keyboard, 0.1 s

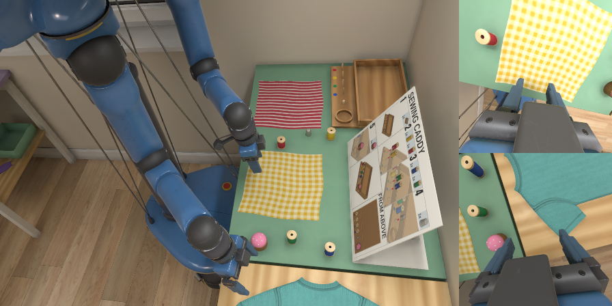R -96 946 325, 33 94 -9, -26 0 -97, 94. L -55 945 673, 15 99 -1, -7 0 -100, 48. Base. Camera 1026, -12 79 60, 99 15 0

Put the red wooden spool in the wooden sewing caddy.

B 12 20 1.1
